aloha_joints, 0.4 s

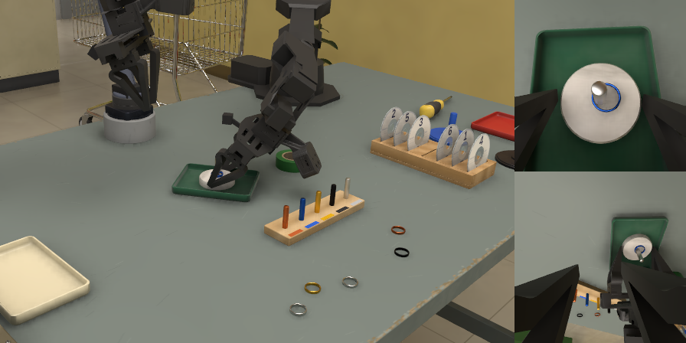R joints 66 -9 114 -13 58 38, 241 -156 166, 29 19 -94, -55 84 0, 33. L joints 54 51 56 35 80 70, 283 -42 18, -50 -29 -82, -43 90 -5, 66. Camera 912 -735 454, -57 71 -41, 77 64 5
[0.950, 0.887, 0.975, 0.618, 1.389, 1.226, 1.00, 1.153, -0.162, 1.991, -0.221, 1.020, 0.662, 0.50]

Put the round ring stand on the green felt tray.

[0.908, 0.834, 0.878, 0.603, 1.527, 1.270, 1.00, 1.153, -0.162, 1.991, -0.221, 1.020, 0.662, 0.50]
